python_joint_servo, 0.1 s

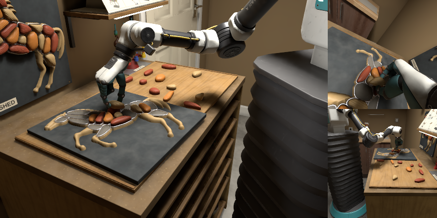R joints 2 41 106 51 -68 -13, 453 -374 84, 0 0 -100, 92 40 0, 14, tips 15 26 124, 16 64 126, 7 45 63, -10 43 56, -22 42 51. Torso joints 443. Base. Camera 519 409 471, -25 -84 -47, -96 29 -1
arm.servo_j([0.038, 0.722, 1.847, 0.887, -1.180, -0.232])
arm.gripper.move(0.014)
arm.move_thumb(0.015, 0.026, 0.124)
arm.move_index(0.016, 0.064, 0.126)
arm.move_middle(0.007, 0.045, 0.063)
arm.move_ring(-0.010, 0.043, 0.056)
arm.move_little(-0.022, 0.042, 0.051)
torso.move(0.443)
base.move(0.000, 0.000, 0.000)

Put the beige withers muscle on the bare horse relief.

arm.servo_j([0.032, 0.728, 1.851, 0.891, -1.173, -0.229])
arm.gripper.move(0.000)
arm.move_thumb(0.016, 0.038, 0.121)
arm.move_index(0.017, 0.053, 0.122)
arm.move_little(-0.021, 0.042, 0.051)
base.move(0.009, 0.000, 0.063)
